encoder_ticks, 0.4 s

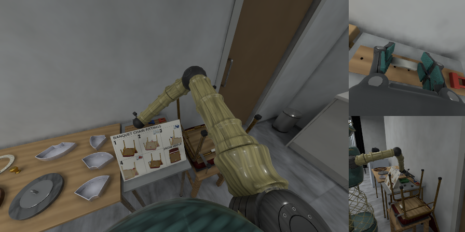R joints 103 18 39 91 32 49 122, 945 -96 815, 79 -8 -61, -10 -100 0, 67. Torso joints 658. Camera 126 -38 1516, 68 -34 -65, -44 -90 0
3223,2250,2492,3089,2414,2603,3432,67,658

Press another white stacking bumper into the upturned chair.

3243,2253,2494,3093,2436,2597,3414,57,658
